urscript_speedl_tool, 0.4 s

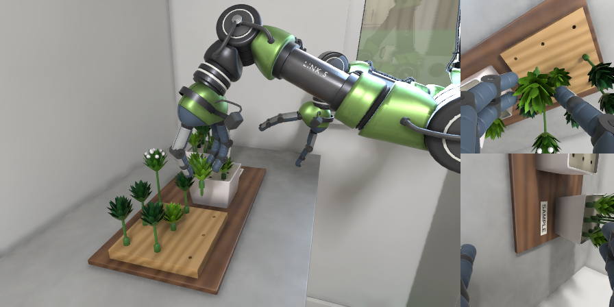R 145 271 750, -69 72 11, -71 -70 11, 126, tips 0 -75 146, 12 74 147, -12 74 147. L -56 216 484, -10 99 11, -77 0 -64, 37, tips 0 26 147, 12 -28 149, -12 -28 149. Base. Camera 1216, 0 37 93, 100 0 0

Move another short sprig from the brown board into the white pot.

speedl(in_tool([0.000, 0.000, 0.000, 0.00, 0.00, 0.00]), a=5) # right
rq_move(0) # right
set_thumb([0.000, 0.000, 0.000]) # right
set_index([0.000, 0.000, 0.000]) # right
set_middle([0.000, 0.000, 0.000]) # right
speedl(in_tool([-0.190, -0.130, -0.011, 0.08, 0.01, 0.53]), a=5) # left
rq_move(209) # left
set_thumb([0.000, 0.000, 0.000]) # left
set_index([0.000, 0.000, 0.000]) # left
set_middle([0.000, 0.000, 0.000]) # left
set_base([0.000, 0.000, 0.000])
